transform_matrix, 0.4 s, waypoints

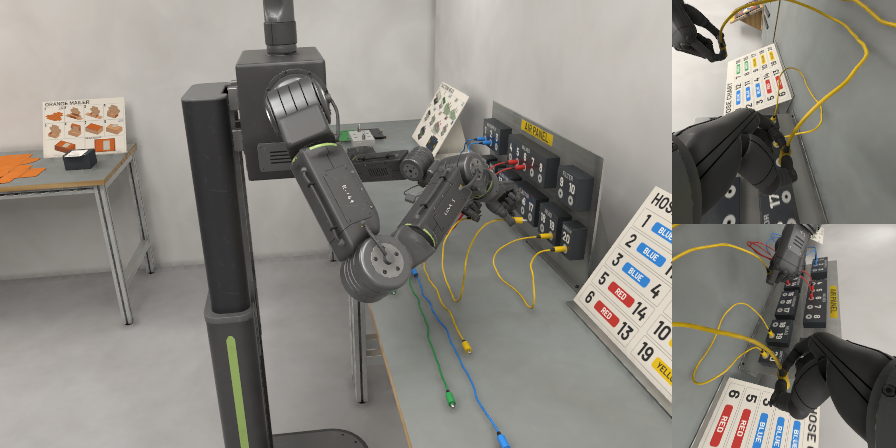R 512 -141 213, 62 -23 -75, 39 92 4, 3, tips 14 27 90, 17 48 92, 6 38 53, -8 36 47, -18 35 43. L 504 95 128, 62 22 -75, -37 93 -4, 3, tips 14 -27 90, 16 -47 92, 5 -38 53, -8 -36 47, -18 -35 43. Base. Camera 47 -1218 687, 7 92 -38, 99 -10 -5
right matrix: -0.678 0.388 0.625 0.512 0.315 0.921 -0.231 -0.141 -0.664 0.040 -0.746 0.213; gripper: 0.003; thumb: 0.014 0.027 0.090; index: 0.017 0.048 0.092; middle: 0.006 0.038 0.053; ring: -0.008 0.036 0.047; little: -0.018 0.035 0.043
left matrix: -0.693 -0.369 0.619 0.504 -0.301 0.929 0.216 0.095 -0.655 -0.037 -0.755 0.128; gripper: 0.003; thumb: 0.014 -0.027 0.090; index: 0.016 -0.047 0.092; middle: 0.005 -0.038 0.053; ring: -0.008 -0.036 0.047; little: -0.018 -0.035 0.043
base: 0.000 0.000 0.000

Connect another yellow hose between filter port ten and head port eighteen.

right matrix: -0.772 0.025 0.635 0.605 0.057 0.998 0.030 -0.060 -0.633 0.060 -0.772 0.217; gripper: 0.000; thumb: 0.016 0.036 0.086; index: 0.017 0.040 0.088
left matrix: -0.779 -0.013 0.627 0.605 -0.048 0.998 -0.038 0.075 -0.626 -0.060 -0.778 0.101; gripper: 0.000; thumb: 0.015 -0.036 0.086; index: 0.017 -0.039 0.087; ring: -0.009 -0.036 0.048
